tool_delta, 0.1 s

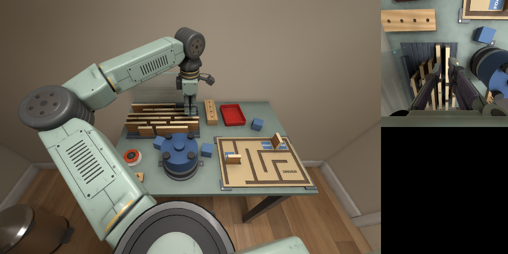R -2 409 460, 1 100 -1, 1 -1 -100, 16. Base. Head -14 49. Camera 543, 0 75 66, 100 0 0

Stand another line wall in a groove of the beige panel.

R487484526501499499500 B500500500 E500500
